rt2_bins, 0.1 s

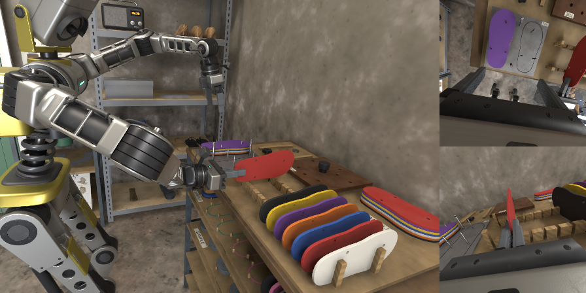R 565 -189 87, 100 6 -2, 6 -100 -1, 3. L 550 69 241, 21 1 -98, 7 -100 0, 110. Base. Camera 249 -863 439, 31 88 -35, 95 -31 7

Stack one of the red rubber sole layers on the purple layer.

0 127 132 142 136 129 128 255 128 128 128 128 128 128 0 128 128 128
